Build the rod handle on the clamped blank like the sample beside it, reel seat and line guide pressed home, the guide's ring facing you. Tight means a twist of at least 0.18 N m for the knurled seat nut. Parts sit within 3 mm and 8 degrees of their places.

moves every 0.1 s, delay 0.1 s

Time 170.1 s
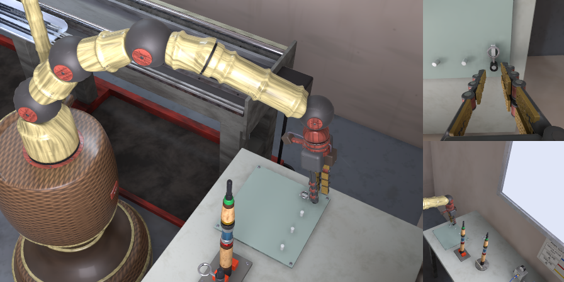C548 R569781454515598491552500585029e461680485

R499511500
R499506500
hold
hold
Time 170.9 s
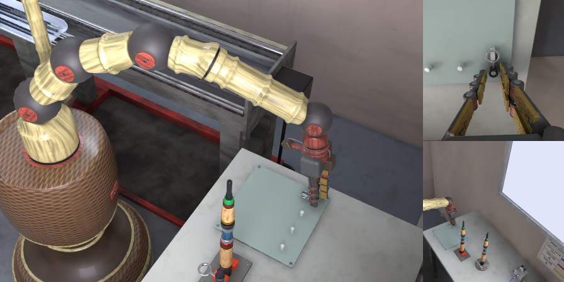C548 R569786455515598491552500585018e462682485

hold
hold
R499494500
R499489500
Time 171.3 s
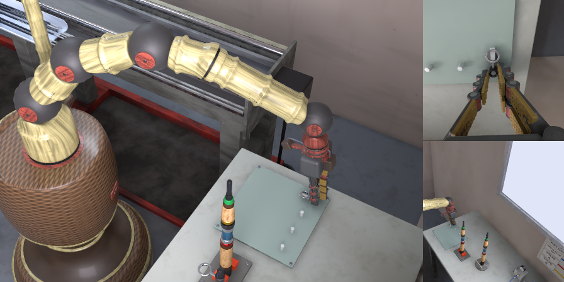C548 R569786455515598491552500585016e462682485

R499481500
R498475499
R498466499
R496460498
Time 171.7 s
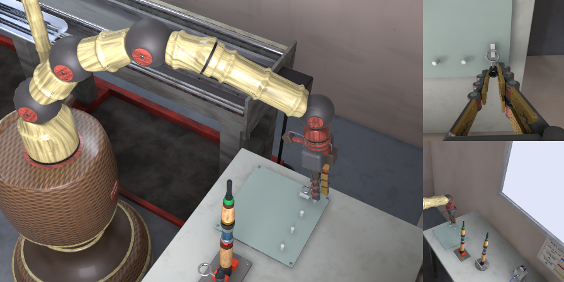C548 R569778454515598491552500585015e460679485

R490454492
R483451485
R476451480
R473454477
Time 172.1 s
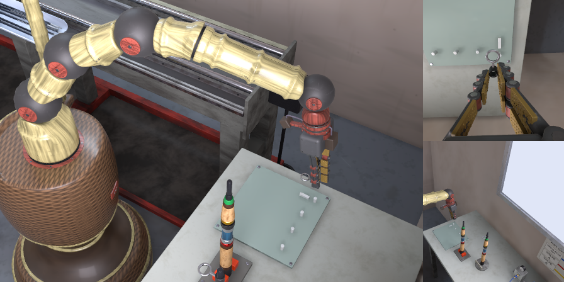C548 R563757449515598491552500586015e452669485

R473455476500501501500
R473456476
R472456477
R472455477
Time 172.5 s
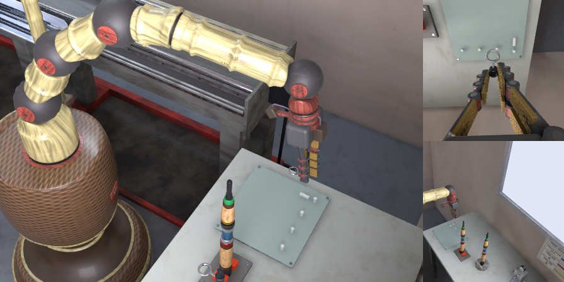C548 R552739440515598491552500585015e443661482

R472454477
R473455477
R473455477
R473455477
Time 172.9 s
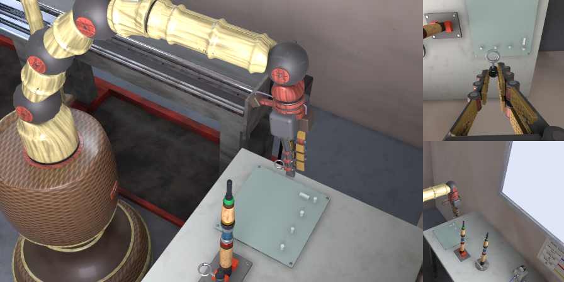C548 R542723431515598491552500585015e436657481

R473455477
R473456477
R472455477
R471457477500501500500
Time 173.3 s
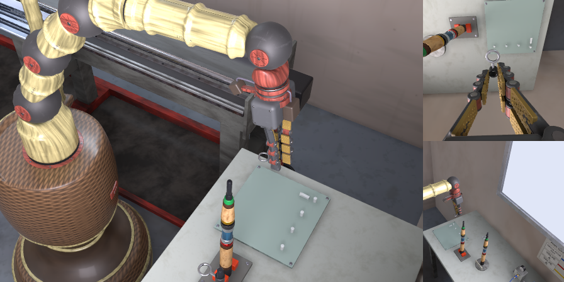C548 R531705421515598491552500585015e430653478

R469460475
R467466472
R466475472
R468483474499500501500
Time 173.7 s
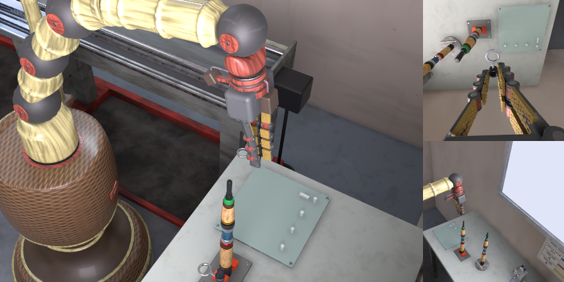C548 R519690410515598492553499585015e425651474

R473489478
R478494483
R485497489
R491498494
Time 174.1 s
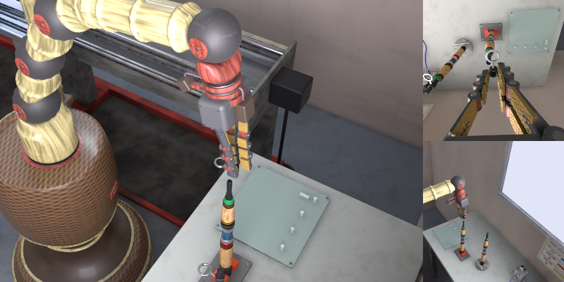C548 R508687401515598491553500585015e421650471

R495498498
hold
hold
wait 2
R499499502
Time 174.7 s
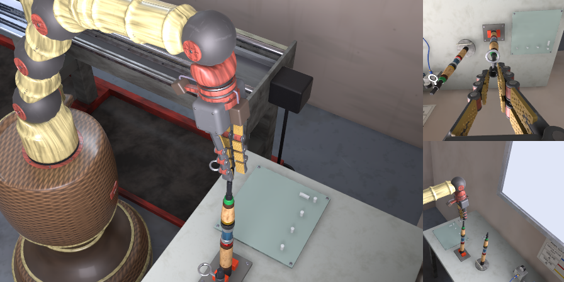C548 R507687400515598491553500585015e420649470

R499499503
hold
hold
R499498502
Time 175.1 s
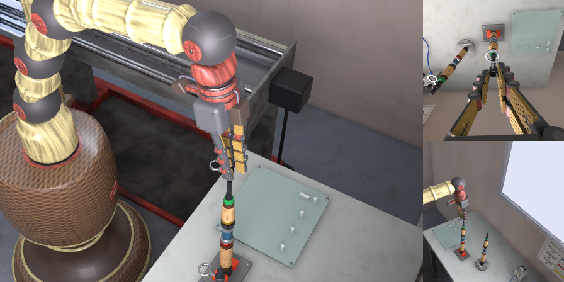C548 R507687400515598491553500585015e419649471

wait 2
R500499501
R500501501500499500500
R500503501
R499503502
R498503502
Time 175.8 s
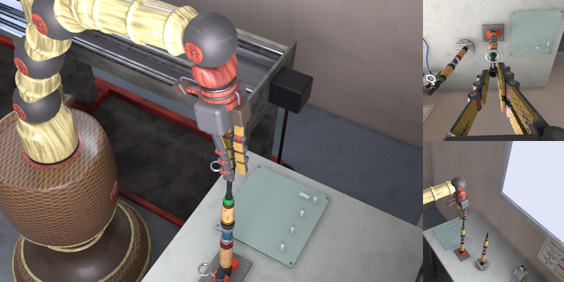C548 R507688400514599491552500585015e420649471

R498503502
R499503501
R499503501
R499504501
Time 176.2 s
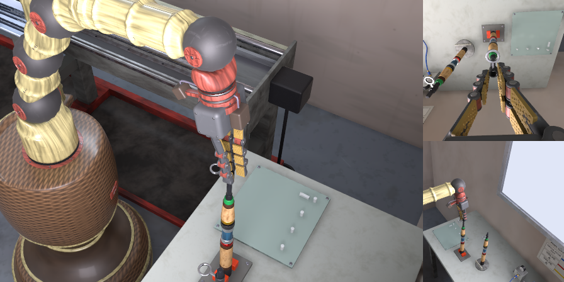C548 R507690400515599491552500585015e419649471

R499503502
R499503502
R499503502
hold
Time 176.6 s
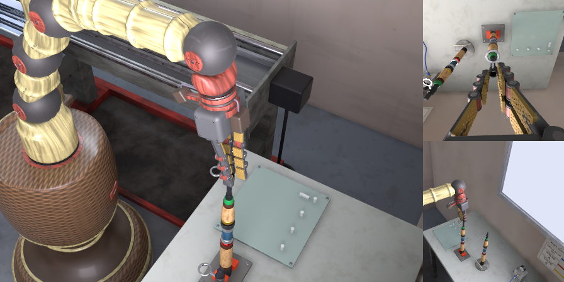C548 R507692400515599491552500585015e418648472

hold
hold
R499502502
R499507502
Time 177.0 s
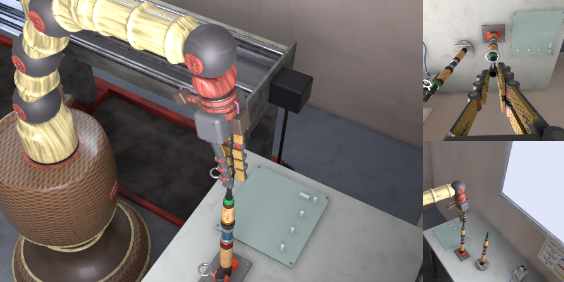C548 R507693400514599491552500585015e418648472

R499514501
R499517501
R499515501
R499510501
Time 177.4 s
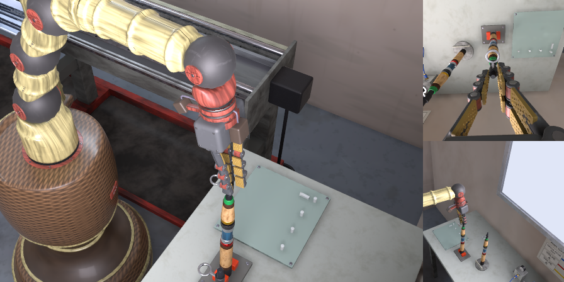C548 R507699400515599491552500585015e417648473

R499506502
R499507502
R499510502
R500513501
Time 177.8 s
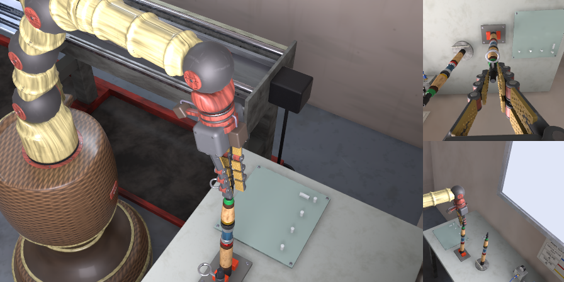C548 R507701400515598490552500585015e416647473

R500514501
R500514501
R500511501
R500508501
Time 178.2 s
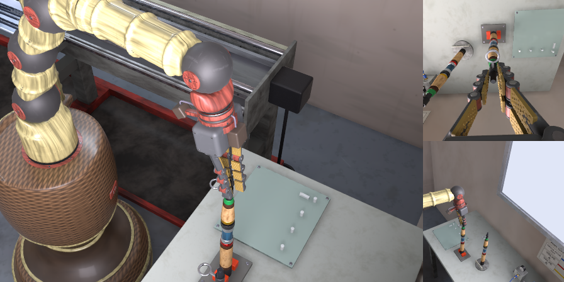C548 R507701400516598490552500585015e416647473

R500504502
R500501502
R499500502
hold
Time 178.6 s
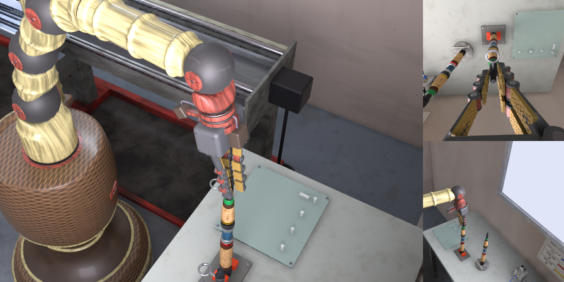C548 R507701400515598491552500585015e417648473

hold
R499498502
R499496502
hold
hold
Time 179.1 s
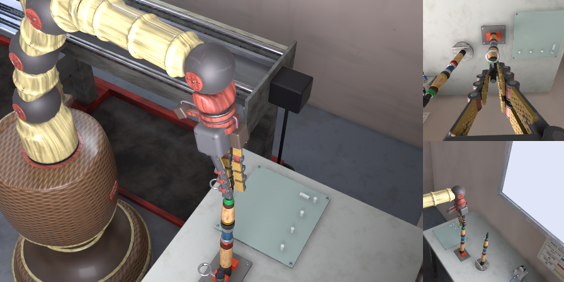C548 R507701400514599491552500585015e417648473

R499498502
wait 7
R499498501500500500514
hold
hold
hold
hold
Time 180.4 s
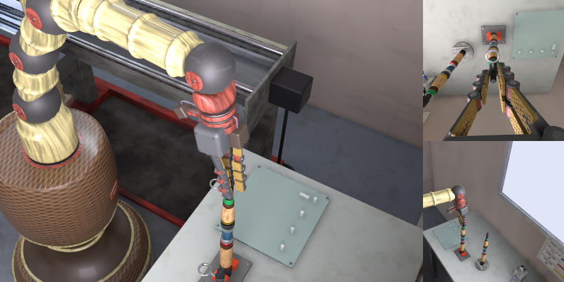C548 R507701400514599491552500585018e417648473

hold
R499498502500500500530
R499495502
R499490502
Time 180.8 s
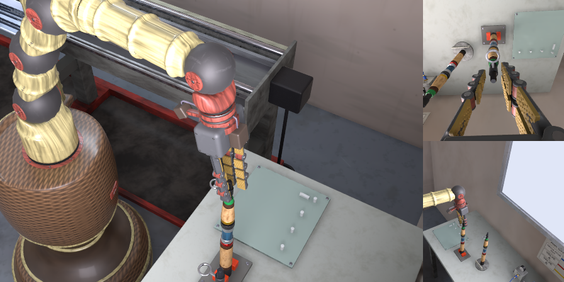C548 R507701400514599491552500585036e417648473

R499481502
R499472502
R495464504
R488459508
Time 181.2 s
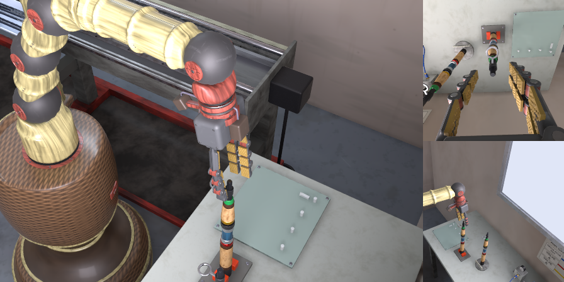C548 R507695401514599491552500585060e418648472

R479459513
R472467517
R472476518
R477483515
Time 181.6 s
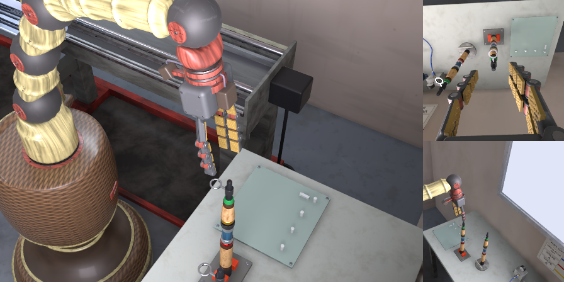C548 R500680405515598491552500585060e413645475

R484488511
R490493507
R494495504
hold
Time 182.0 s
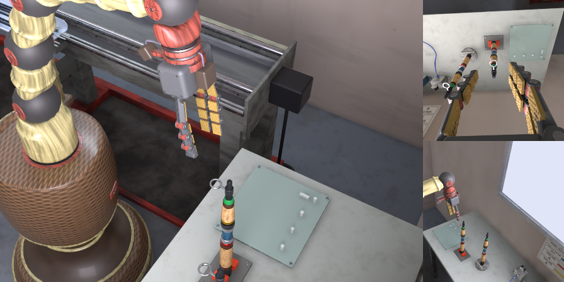C548 R493675409515598491552500585060e408642480

hold
hold
hold
R498498502
hold
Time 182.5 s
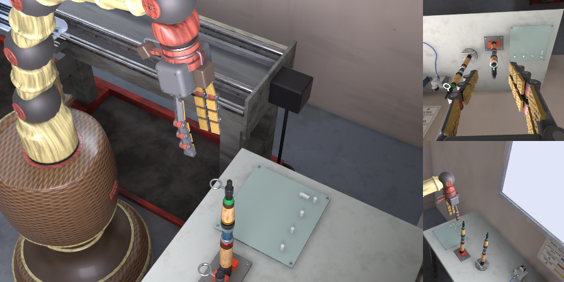C548 R492675409514599491552500585060e407642480

hold
hold
hold
hold
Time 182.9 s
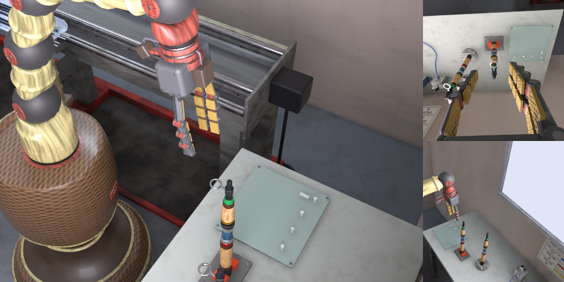C548 R492674410514599491552500585060e407642480

hold
hold
hold
hold
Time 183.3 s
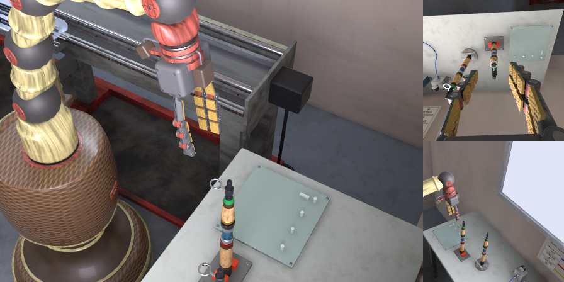C548 R492674410514599491552500585060e407642480

done
